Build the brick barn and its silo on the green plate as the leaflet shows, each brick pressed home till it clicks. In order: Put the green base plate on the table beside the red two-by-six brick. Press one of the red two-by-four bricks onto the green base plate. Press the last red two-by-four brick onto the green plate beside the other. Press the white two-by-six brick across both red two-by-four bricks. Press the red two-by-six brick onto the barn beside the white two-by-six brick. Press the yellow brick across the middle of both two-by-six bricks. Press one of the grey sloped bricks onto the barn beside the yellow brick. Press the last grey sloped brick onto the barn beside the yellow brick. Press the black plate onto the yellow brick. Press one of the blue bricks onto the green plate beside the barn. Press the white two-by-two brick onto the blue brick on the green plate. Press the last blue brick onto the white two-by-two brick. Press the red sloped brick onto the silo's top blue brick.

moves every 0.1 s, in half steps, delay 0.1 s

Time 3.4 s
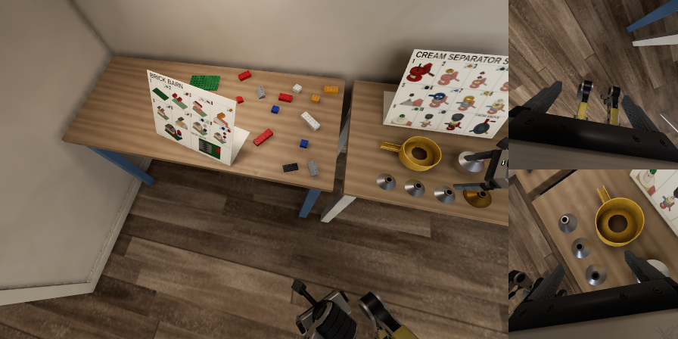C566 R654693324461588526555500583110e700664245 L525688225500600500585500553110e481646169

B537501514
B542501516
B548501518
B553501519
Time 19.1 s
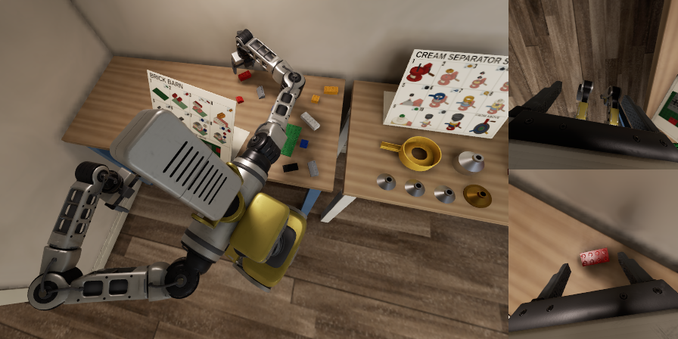C566 R465713481485594531590501544087e519670408 L375688309500600500551500586110e362646239

hold
hold
R500520500502496499500
R500540500502492499500
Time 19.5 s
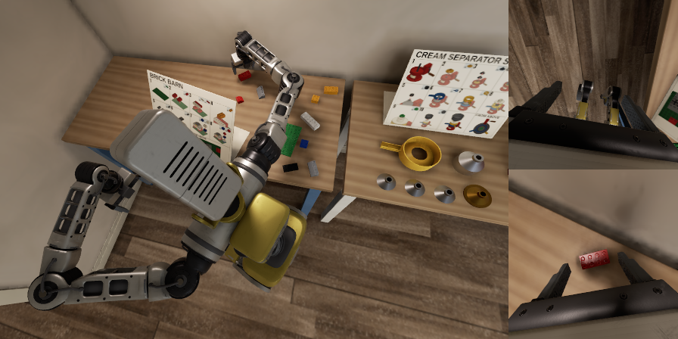C566 R465714482485594531591500542087e518671409 L375688309500600500551500586110e362646239

R500546500
R500540500
R500528500
R500518500
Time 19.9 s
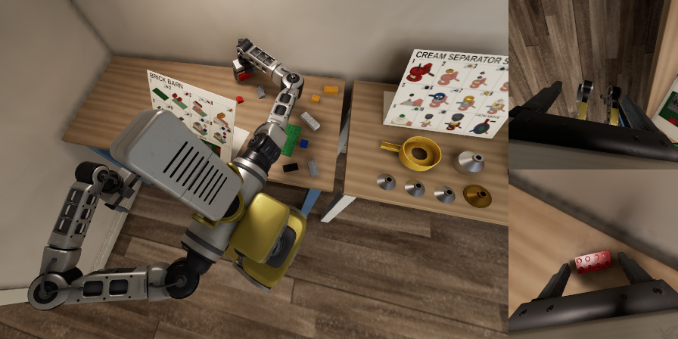C566 R465723482485594531589500545087e519672409 L375688309500600500551500586110e362646239

R500508500
hold
hold
R500500500499500498460
R500502500499500498460
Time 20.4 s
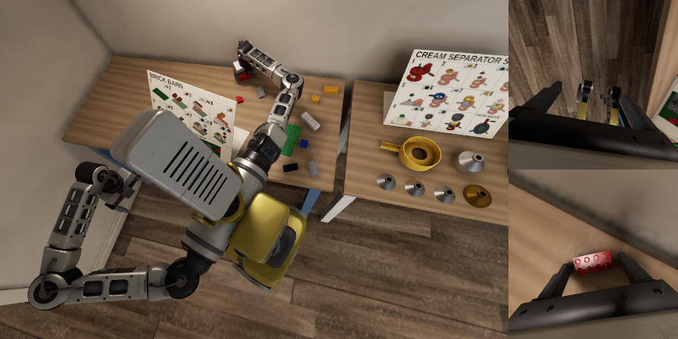C566 R465725482485594531589500545087e519672408 L375688309500600500551500586110e362646239

R498502501498498501460
R500500500500500500490
R500502500500500500490
R500500500500500500490
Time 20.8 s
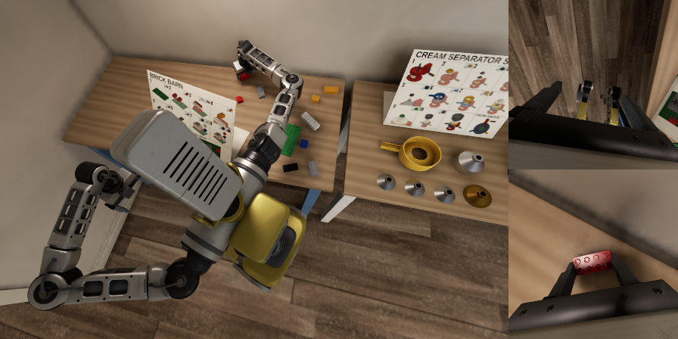C566 R465725482485594531589500545063e518673409 L375688309500600500551500586110e362646239

hold
hold
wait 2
R500484500500498500500
R499466498500494500500
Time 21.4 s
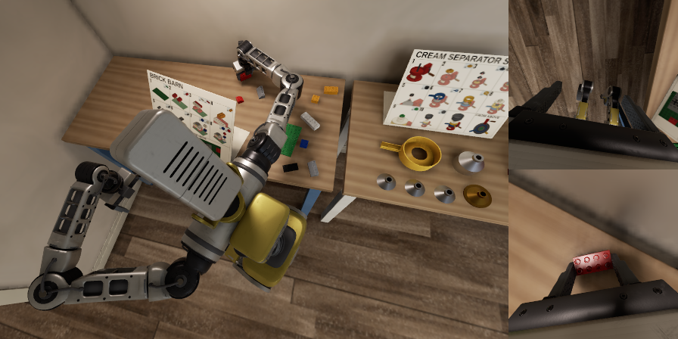C566 R465725482485594531589499545063e518673409 L375688309500600500551500586110e362646239

R499452494500474500500
R498450485500452500500
R497452472500432500500
R495456461500416500500
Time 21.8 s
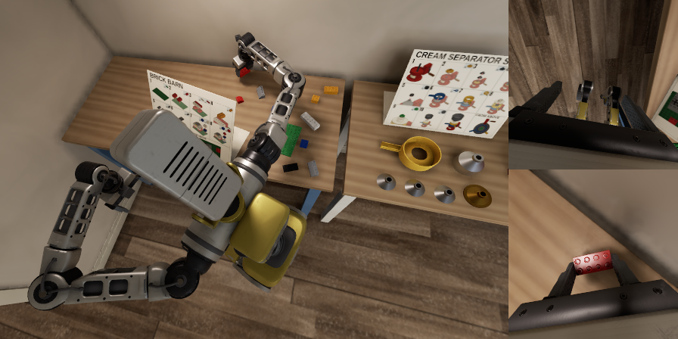C566 R465715480478594526575499566063e520670408 L375688309500600500551500586110e362646239

R496466451498408501500
R500474444498408501500
R502480441500408500500
R501484439500408500500
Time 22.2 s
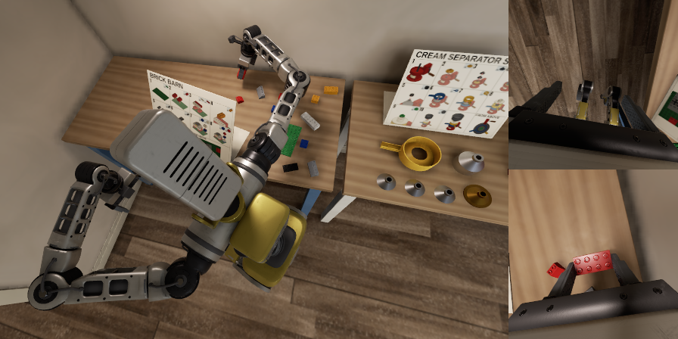C566 R464708469466594507519500598063e523667407 L375688309500600500551500586110e362646239

R503490438499408498500
R504494437499408498500
R505498439500408500500
R507500438500408500500
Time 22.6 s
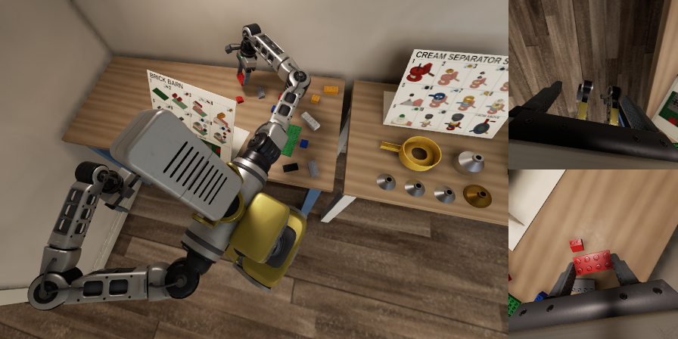C566 R465706456470594484453500588063e523667407 L375688309500600500551500586110e362646239

R507502438500408500500
R509504441499408498500
R510510443499410498500
R511516447498416501500
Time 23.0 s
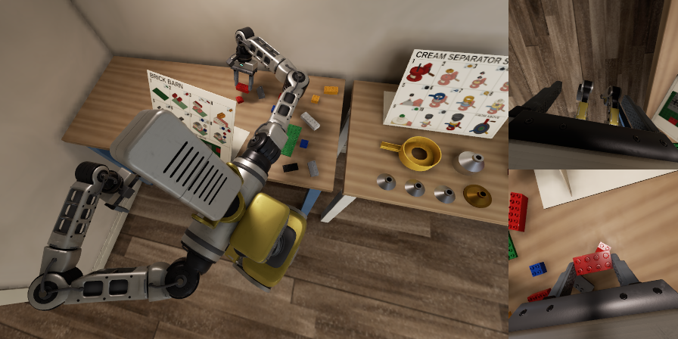C566 R467706443487594469408500539063e522668407 L375688309500600500551500586110e362646239

R508522458498438501500
R505524474500460500500
R504518486500480500500
hold
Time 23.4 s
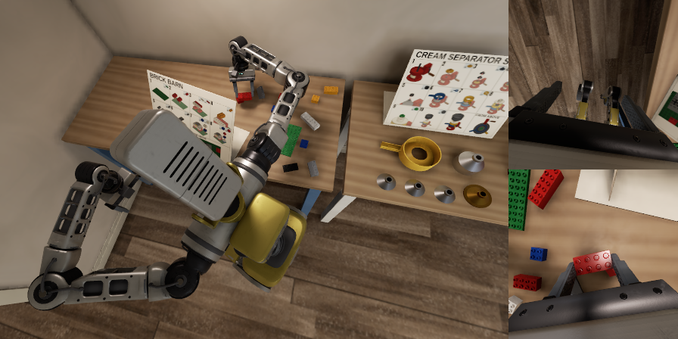C566 R468711435501594466400500499063e523668407 L375688309500600500551500586110e362646239

hold
hold
B500500496
B500500485
B500500469
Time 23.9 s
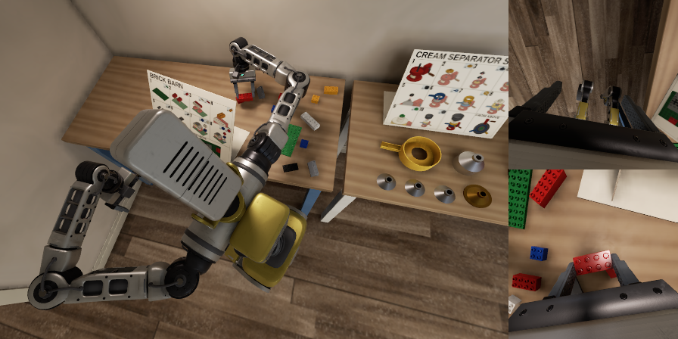C566 R470711435500594466400500499063e523668407 L375688310500600500552500585110e362646240

R503500501 L501500502 B500500453
B500500441
R503500500 L501500502 B500500434
B500500430
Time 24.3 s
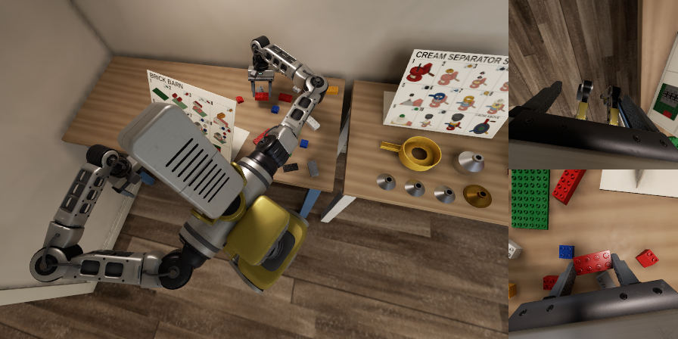C566 R492711434495594467401500514063e538668399 L380688324500600500564500577110e357646254

B500500430
B500500435
B500500445
R498500499498500499500 B500500457
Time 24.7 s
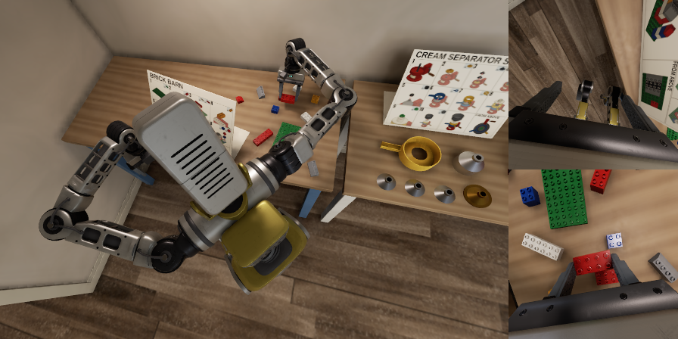C566 R521711427488594468406500533063e560668384 L390688342500600500578500563110e353646279

B500500472
R497500500
R496500502 L498500499
hold
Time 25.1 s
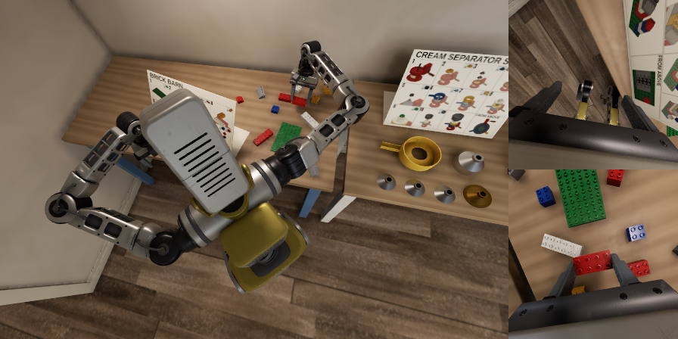C566 R530711423487594468408500540063e569668375 L394688348500600500582500557110e353646290

hold
hold
R493502485
R487504469
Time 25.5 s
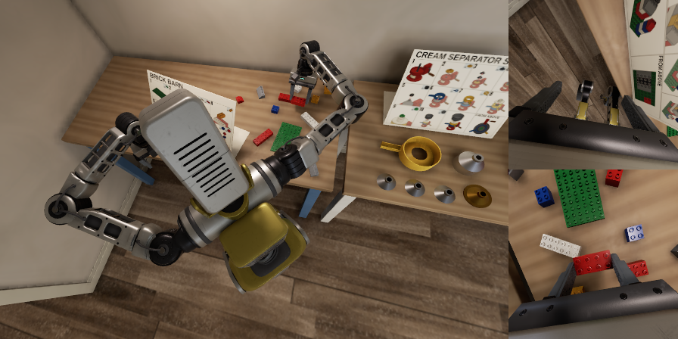C566 R530711423487594468408500539063e568668376 L394688347500600500582500557110e353646289

R482504449
R476504434
R469506419
R465506414
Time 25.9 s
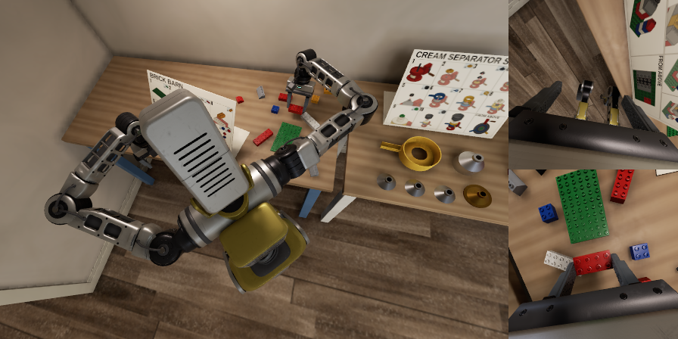C566 R525713411487594469408501539063e573662370 L394688347500600500582500557110e353646289

R467508411
R466510413
R469514419
R472520432
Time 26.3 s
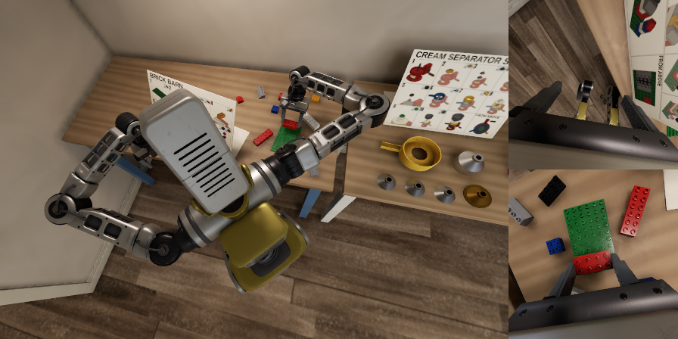C566 R518715393487594469408501539063e577653362 L394688347500600500582500557110e353646289

R482524453
R491526474
R497516490
hold
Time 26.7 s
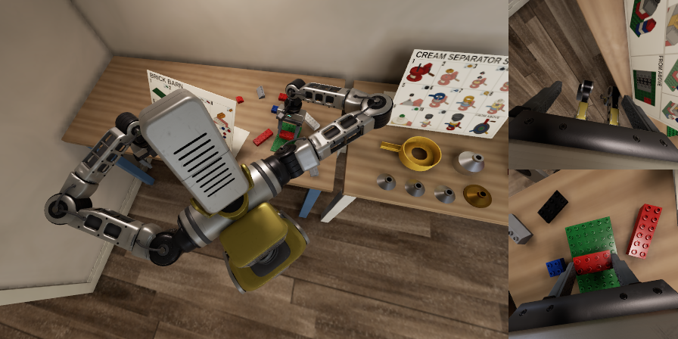C566 R515720384487594468408500539063e577650359 L394688347500600500582500557110e353646289

hold
R499512502
R499522502
R498518499
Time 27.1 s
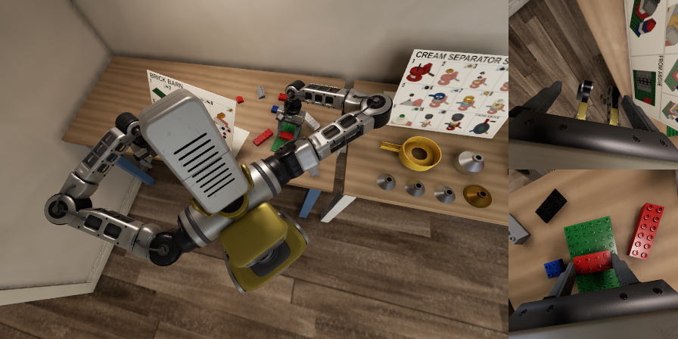C566 R514721384487594468408500539063e577650359 L394688347500600500582500557110e353646289

R498506499502500501500
R500504500
R503504502
R502504504
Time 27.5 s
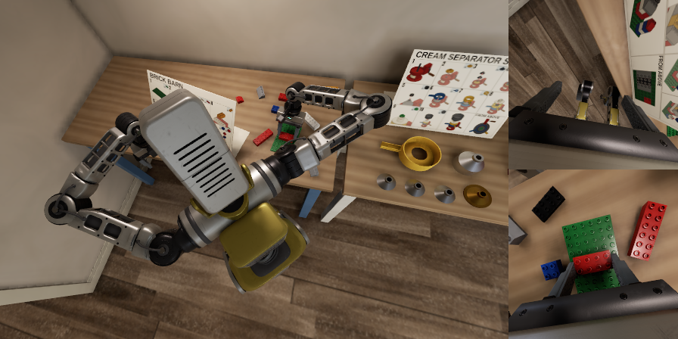C566 R514722384486594469408499539063e577650359 L394688347500600500582500557110e353646289

R499504504
R498504503
R496504499
R498512499
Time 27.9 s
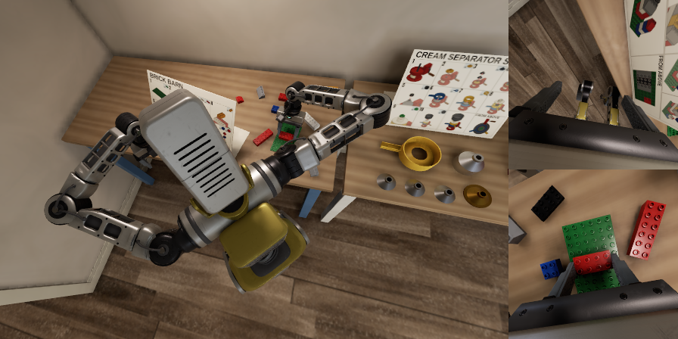C566 R514722384486594469408499539063e577651360 L394688347500600500582500557110e353646289

R501518498501500498500
R502524497
R502530497
hold
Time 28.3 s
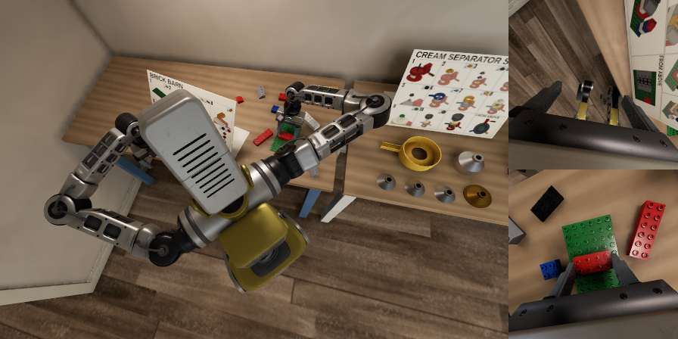C566 R514723384486594469408499540063e577651360 L393688347500600500582500557110e353646289

hold
R501528498
hold
R502526497
R502514497
R502504497
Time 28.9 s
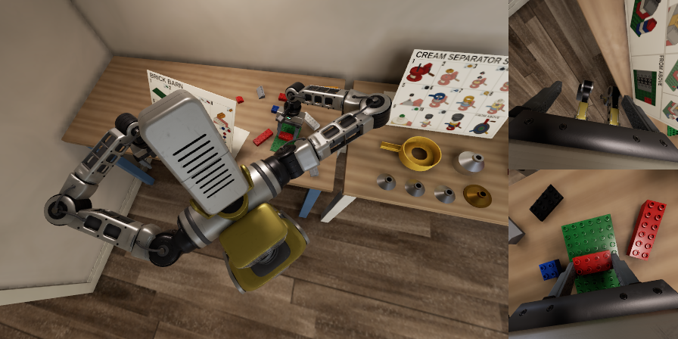C566 R514723384486594470408499540063e577651360 L393688347500600500582500557110e353646289

R501498498
R501494498
hold
hold
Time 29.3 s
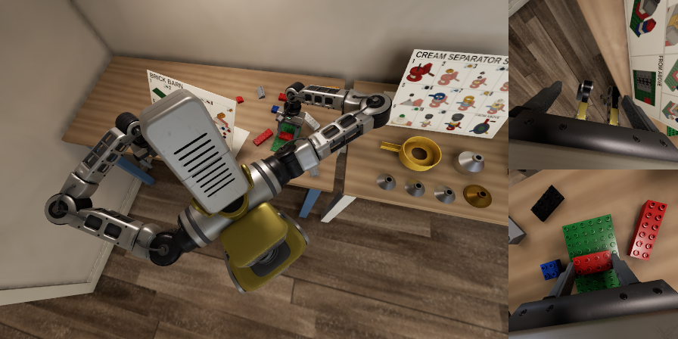C566 R514723384487594470408500540063e577650359 L394688347500600500582500557110e353646289

hold
R499504502
R498508503
R497508500
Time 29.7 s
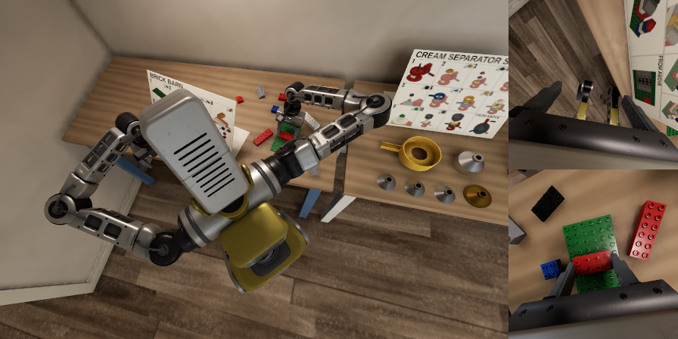C566 R514723384487594469408500540063e577650359 L394688347500600500582500557110e353646289

hold
R500502497
R503502500
R504502501
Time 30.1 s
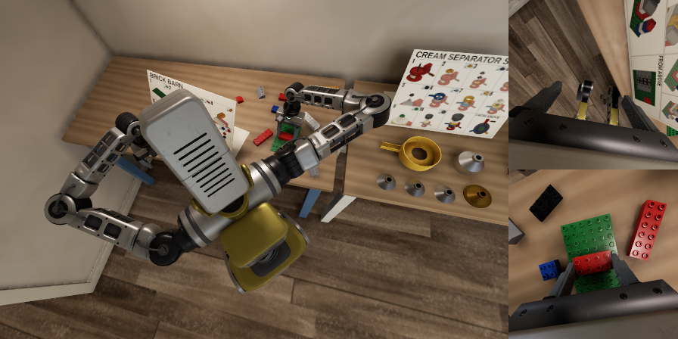C566 R514723384487594470408500540063e577651360 L394688347500600500582500557110e353646289

R503502502
R499502504
R497502505
R494502501
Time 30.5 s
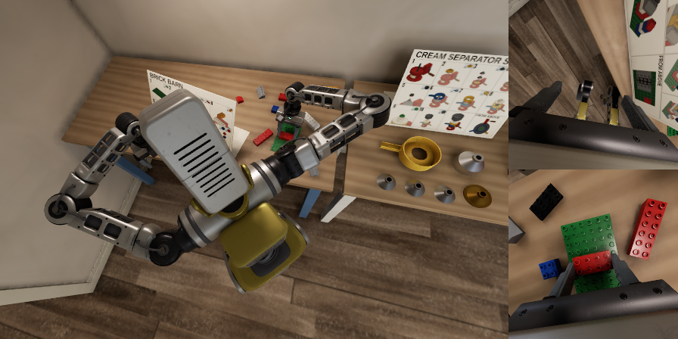C566 R514723385487594469408500539063e577651360 L394688347500600500582500557110e353646289

R497502498
R498502496
R501504496
R502510497
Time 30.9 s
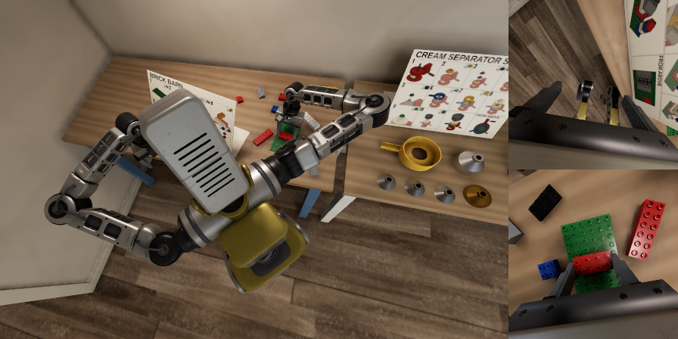C566 R514723385487594470408500540063e577651360 L394688347500600500582500557110e353646289

R504518498
R503524500501500498500
R503526500
R503522500
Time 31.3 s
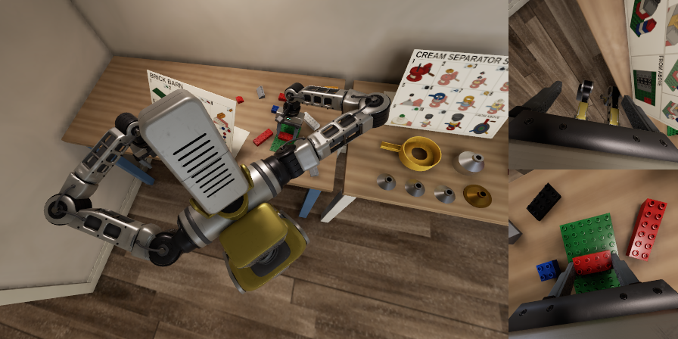C566 R514724385486594470408499540063e577651360 L393688347500600500582500557110e353646289

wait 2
R503512500
R503504500498500499515
R503500500
R501500498498500499500
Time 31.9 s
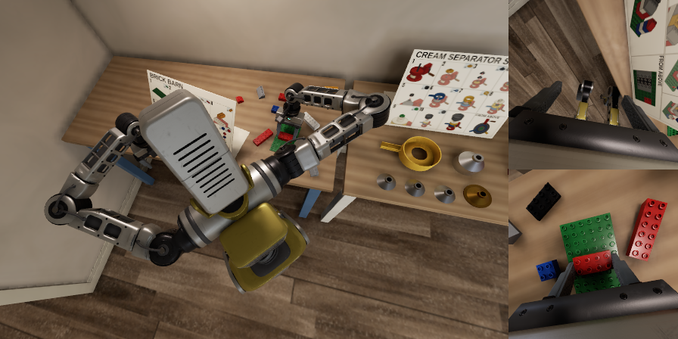C566 R514724385486594470408499540076e577651360 L394689347500600500582500557110e353646289

hold
R500498500
R500482500
R499464504500502500500
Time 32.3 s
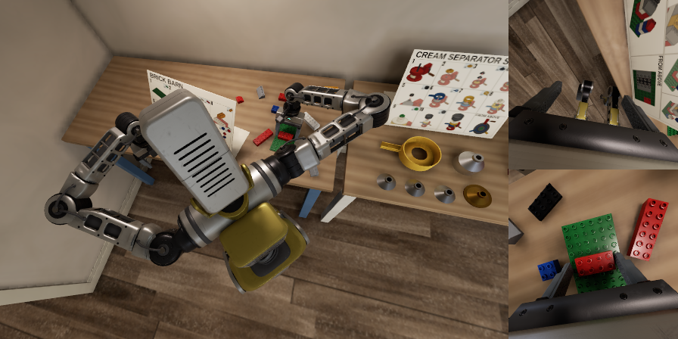C566 R514723384487594469408500540078e577651360 L394688347500600500582500557110e353646289

R499446519503512500500
R500438539505526496492e503504495
R500448563507546493500
R500466583510562492493
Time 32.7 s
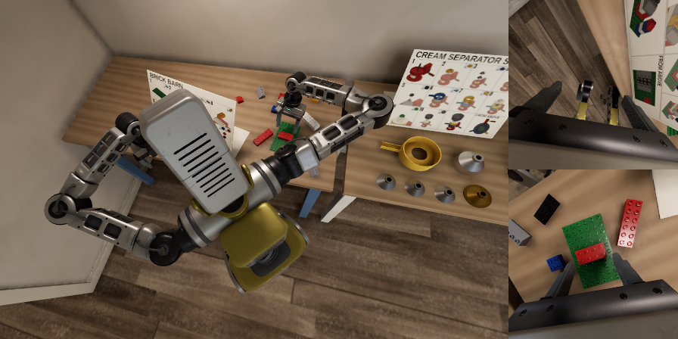C566 R514712390485595474414500552070e577650359 L394688347500600500582500557110e353646289

R502480594511572491500
R503488597511574488493
R503494597509574484500
R504500598507576483500
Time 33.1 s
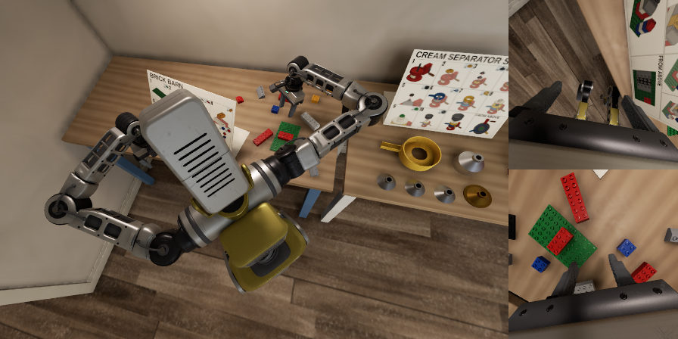C566 R514708410483598490452501588056e576654364 L394688347500600500582500557110e353646289

R505504597506576485500
R505510594504574483500
R506516589500574483500e438578564
R504524581499570484500e436558556
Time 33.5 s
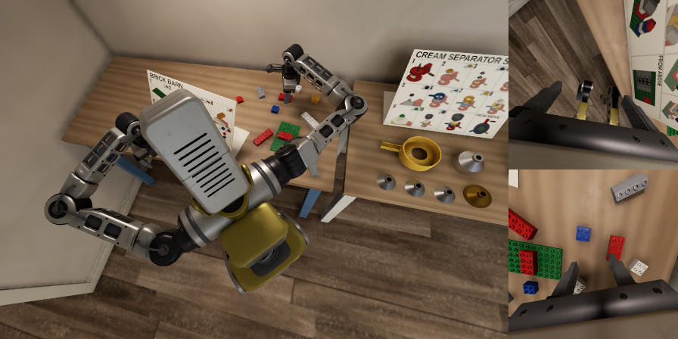C566 R515709430492600500505501600056e568669376 L394688347500600500582500557110e353646289

R504528557499552487500
R503530531500534490500
R502520514
R499508504501504498500
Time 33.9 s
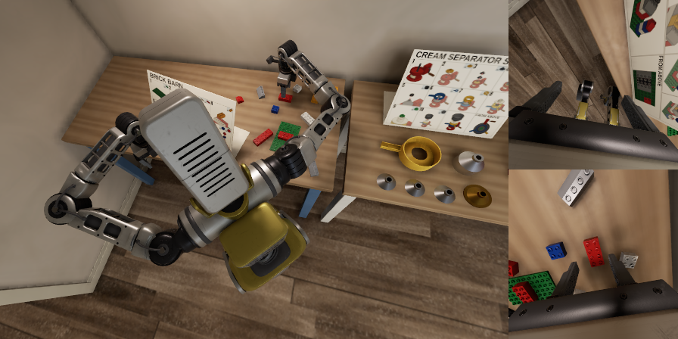C566 R516714441500600499539501592056e558678385 L394688347500600500582500557110e353646289

hold
hold
R500522500500494500500
R502542501500488500500
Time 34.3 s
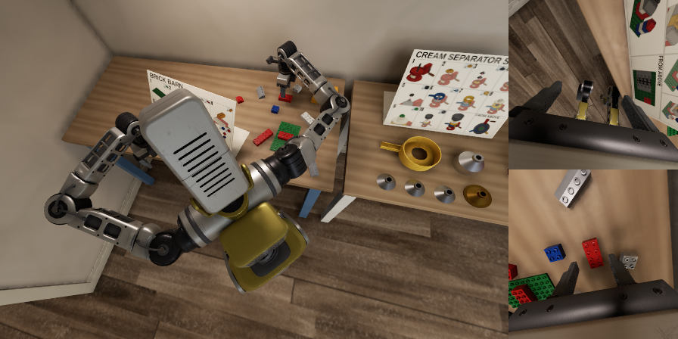C566 R516715441500600500539500592056e557679385 L394688347500600500582500557110e353646289

R503546500500490500500
R500538500
R498526499
R500518500
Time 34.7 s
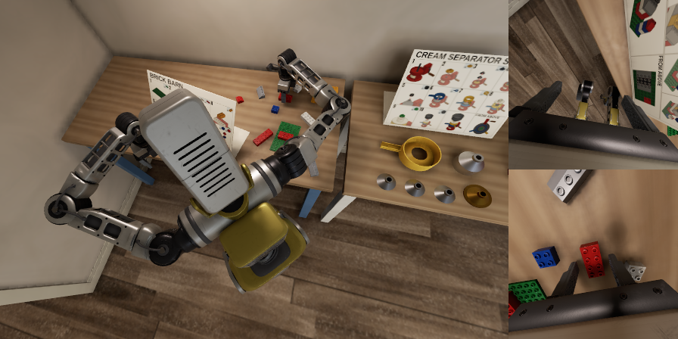C566 R516724441500600500534500594056e558680384 L394688347500600500582500557110e353646289

hold
R500504500
hold
R500500500500500500460
R500500500500500500460
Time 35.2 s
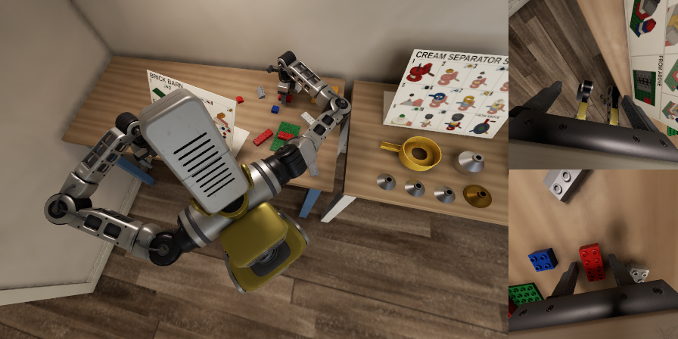C566 R516726441500600500534500594056e559680384 L394688347500600500582500557110e353646289

R500500500500500500460
R500500500500500500469
hold
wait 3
R498482499
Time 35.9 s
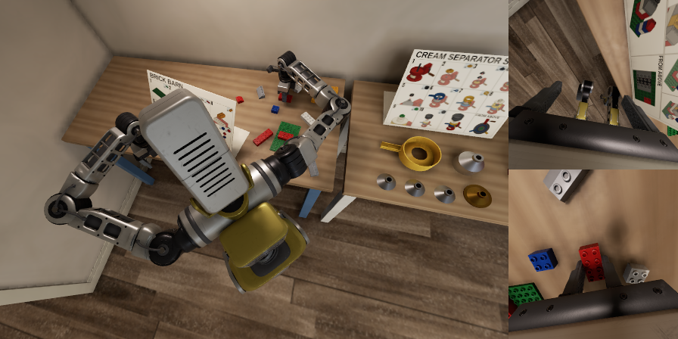C566 R516726441500600500534500594031e559680384 L394688347500600500582500557110e353646289

R500466493
R503456468
R505456440500502500500
R509466418
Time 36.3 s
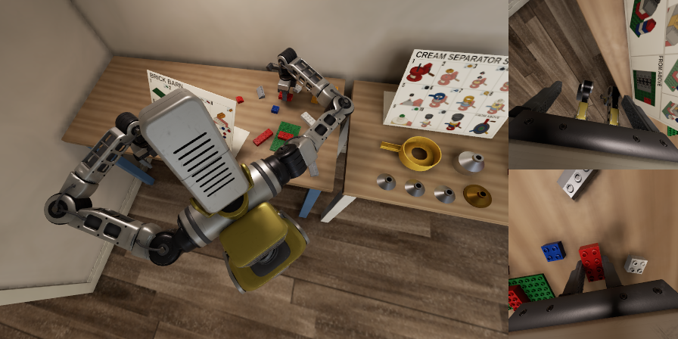C566 R516719437500600500535500594031e560678383 L394688348500600500582500557110e353646289

R509480404500502500500
R509492396499504502500
R509502394497504500500
R510512399497504500500e528424436
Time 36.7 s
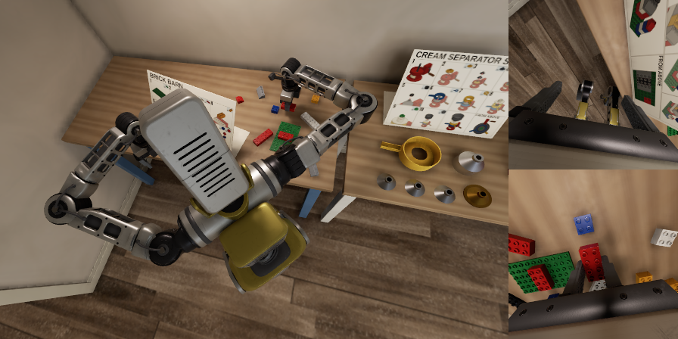C566 R519715416501600501537499593031e572661371 L394688347500600500582500557110e353646289

R509518411497504500500e520444443
R505524437e508460464
R503528465e500478486
R500520486e501494496
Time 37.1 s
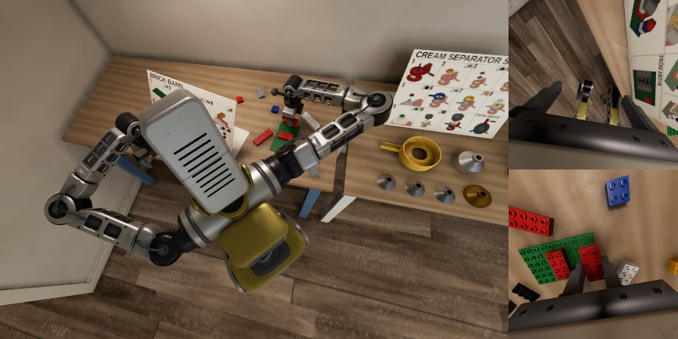C566 R520719400501600500539500592031e576648360 L394688347500600500582500557110e353646289

Re501500498
hold
hold
R499506504
R499512504502500501500
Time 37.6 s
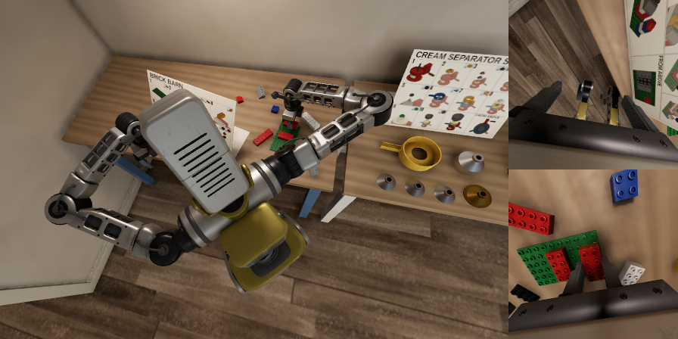C566 R520721399500600500539500592031e576647359 L394688347500600500582500557110e353646289

R498514503
R497510500
R497506500
R497502500
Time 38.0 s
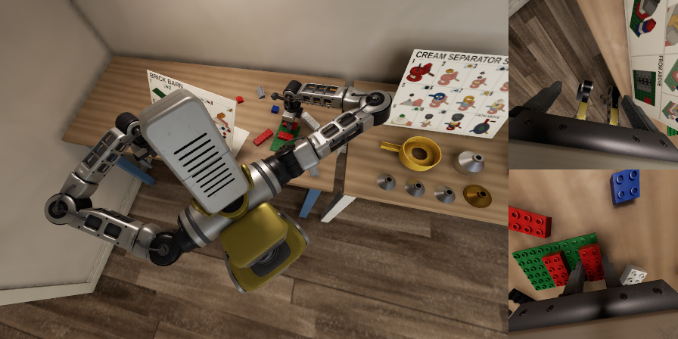C566 R519723400500600500539500592031e576648360 L394688347500600500582500557110e353646289

R498502499
R502502497
R504502498
R504502501
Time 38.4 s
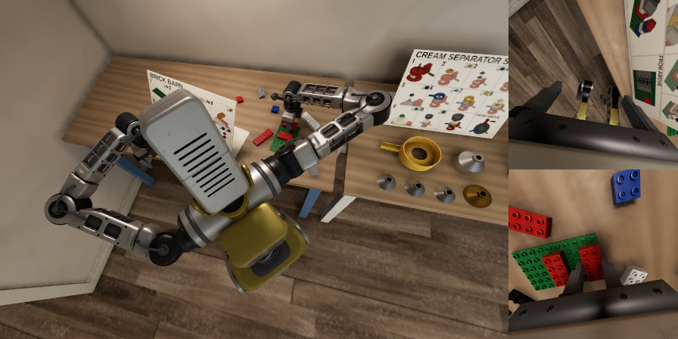C566 R519723400500600500539500592031e576648360 L394688347500600500582500557110e353646289

R502502504
R501504506
R499510502
R498518499
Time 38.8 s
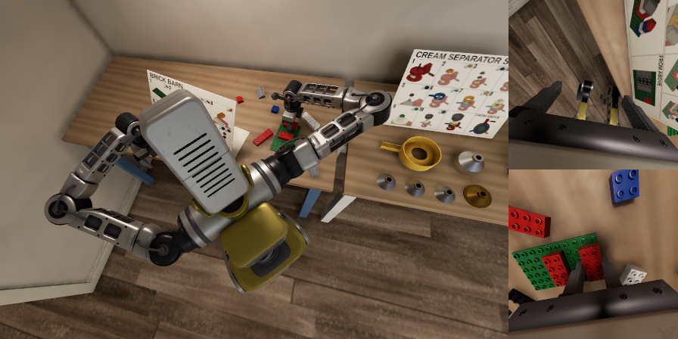C566 R520723400500600500539500592031e576648360 L394688347500600500582500557110e353646289

R500524497
R500528497
R500524497
hold
hold
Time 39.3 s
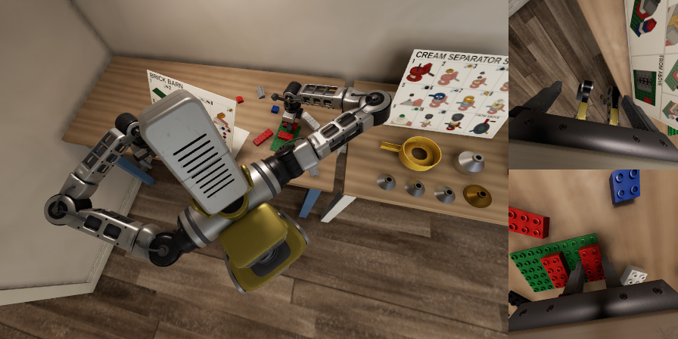C566 R520724400500600501539499592031e576648360 L393688347500600500582500557110e353646289

R500512497
R500504497498500499515
R500502497
hold
